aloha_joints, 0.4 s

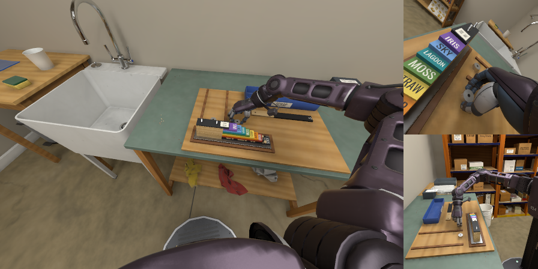R joints 106 62 -121 92 128 -47 -55, 500 -241 879, 0 0 -100, 40 91 0, 24, tips 12 21 104, 20 57 105, 5 58 105, -8 36 47, -18 35 43. Torso joints 591. Base. Camera 125 -16 1305, 61 -11 -79, -18 -98 0
[1.848, 1.076, -2.120, 1.608, 2.239, -0.812, -0.966, 0.30, 0.012, 0.021, 0.104, 0.020, 0.057, 0.105, 0.005, 0.058, 0.105, -0.008, 0.036, 0.047, -0.018, 0.035, 0.043, 0.591, 0.000, 0.000, 0.000]

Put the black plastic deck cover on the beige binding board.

[2.009, 1.106, -2.145, 1.747, 2.092, -0.798, -0.613, 0.56, 0.013, 0.010, 0.104, 0.020, 0.068, 0.105, 0.005, 0.068, 0.105, -0.008, 0.034, 0.053, -0.018, 0.033, 0.047, 0.590, 0.000, 0.000, 0.000]
